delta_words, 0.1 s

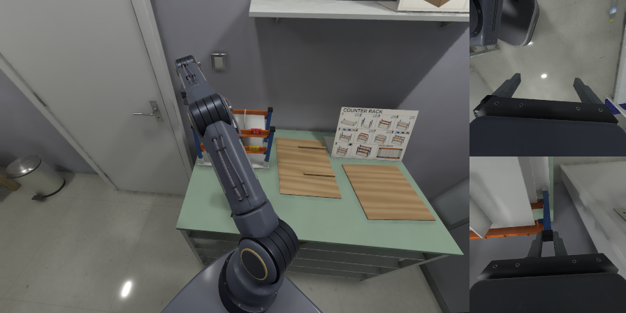R -161 482 750, 2 92 39, -100 0 6, 21. L -396 491 -307, 0 100 0, -43 0 -91, 110. Base. Head -45 48. Camera 743, 0 75 67, 100 0 0

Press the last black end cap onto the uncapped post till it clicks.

R down 4 away 3 tipaway 0 open 16 L away 1 B500500500 E501500
